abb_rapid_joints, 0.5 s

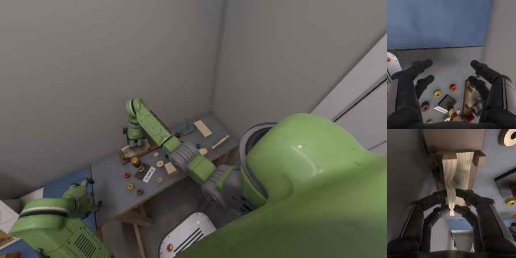R joints -11 19 48 43 157 126 -21, 610 -4 60, 6 37 -93, -99 12 -2, 8, tips 18 -11 146, 18 13 146, -18 10 145, -18 -10 145. L joints 3 -21 36 125 123 144 -65, 444 217 96, 49 2 -87, 87 -9 48, 73, tips 18 45 147, 18 -44 147, -18 -44 147, -18 44 147. Torso joints 669. Base. Camera 95 -45 671, 52 -38 -77, -59 -81 0
T_ROB_R: MoveAbsJ [-11.0,18.7,48.3,43.0,156.7,126.1,-21.1], vmax, fine, tool0;
T_ROB_R: g_MoveTo 7.7;
T_ROB_R: Set_thumb [18.4,-11.1,145.8];
T_ROB_R: Set_index [18.4,12.6,145.9];
T_ROB_R: Set_middle [-18.4,10.1,144.8];
T_ROB_R: Set_ring [-18.4,-10.0,145.0];
T_ROB_L: MoveAbsJ [3.2,-21.1,35.9,125.4,123.0,144.1,-64.7], vmax, fine, tool0;
T_ROB_L: g_MoveTo 73.0;
T_ROB_L: Set_thumb [18.4,44.6,146.8];
T_ROB_L: Set_index [18.4,-44.4,146.7];
T_ROB_L: Set_middle [-18.4,-44.4,146.7];
T_ROB_L: Set_ring [-18.4,44.4,146.7];
Set_torso [669.0];
Set_base [0.0,0.0,0.0];

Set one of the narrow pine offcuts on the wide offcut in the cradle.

T_ROB_R: MoveAbsJ [-11.2,18.7,46.9,43.2,157.8,124.1,-20.2], vmax, fine, tool0;
T_ROB_R: g_MoveTo 0.0;
T_ROB_R: Set_thumb [18.4,9.5,134.6];
T_ROB_R: Set_index [18.4,-18.4,128.9];
T_ROB_R: Set_middle [-18.4,-15.9,130.8];
T_ROB_R: Set_ring [-18.4,16.0,131.0];
T_ROB_L: MoveAbsJ [3.2,-21.0,35.9,125.3,123.0,144.1,-64.7], vmax, fine, tool0;
T_ROB_L: g_MoveTo 73.1;
T_ROB_L: Set_thumb [18.4,44.4,146.1];
T_ROB_L: Set_index [18.4,-44.9,147.0];
T_ROB_L: Set_middle [-18.4,-44.8,147.0];
T_ROB_L: Set_ring [-18.4,44.9,147.0];
